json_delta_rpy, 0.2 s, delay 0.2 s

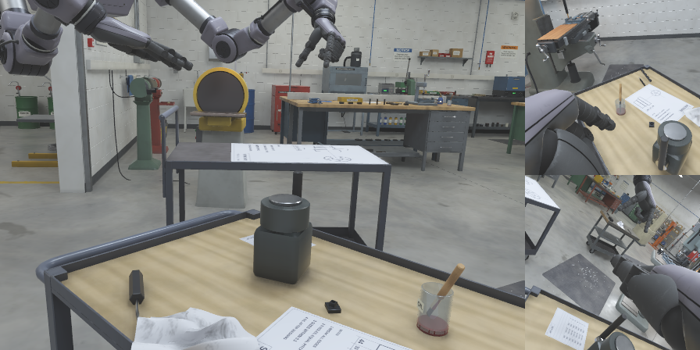R 563 -142 1230, 5 22 -97, 23 95 22, 28, tips 55 104 74, 30 141 100, 5 153 102, -20 145 97, -44 120 88. L 630 327 1288, -12 -44 -89, -98 17 5, 72, tips 15 12 123, 26 -105 125, 5 -44 75, -11 -40 66, -27 -38 60. Base. Camera 1354 -601 1267, -68 70 -23, 71 70 3

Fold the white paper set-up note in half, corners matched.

{"base": {"forward": -5.4, "left": -40.2, "turn_left": 2.2}}
